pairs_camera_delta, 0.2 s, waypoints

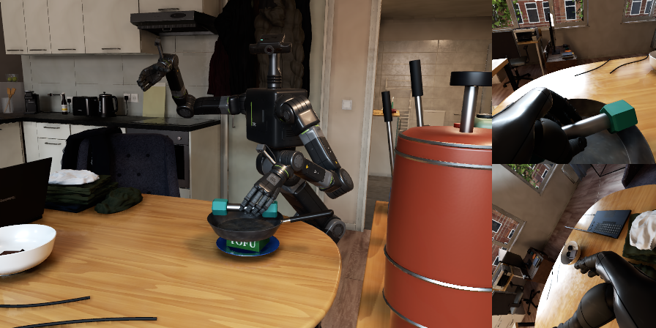R -373 -357 1637, 37 39 -84, -88 42 -20, 96, tips 15 -12 123, 21 106 124, 4 106 125, -13 107 122, -28 104 102. L -1 135 1249, -60 79 12, 18 -1 98, 18, tips 16 -29 124, 22 -64 126, 4 -61 125, -13 -56 122, -27 -64 109. Camera 1306, 1 -98 -21

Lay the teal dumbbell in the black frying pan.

R: position x=+0 y=-1 z=+0 rotation rx=-0.1 ry=+0.0 rz=+0.0 | L: position x=+3 y=+2 z=-2 rotation rx=-0.2 ry=-0.1 rz=+0.0 grip=-15 thumb thumb_x=+5 thumb_y=-35 thumb_z=-16 index index_x=-2 index_y=+23 index_z=-9 middle middle_x=+1 middle_y=+10 middle_z=-5 ring ring_x=+0 ring_y=+0 ring_z=+0 little little_x=+0 little_y=+1 little_z=+0
